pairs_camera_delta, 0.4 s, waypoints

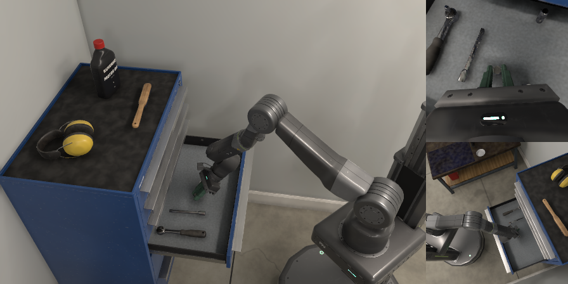R -72 226 1692, -60 68 42, -28 -67 69, 19. Camera 1362, -1 -72 -69

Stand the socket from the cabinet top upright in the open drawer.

position x=+0 y=+1 z=+2 rotation rx=-0.1 ry=-0.2 rz=+0.3 grip=+26
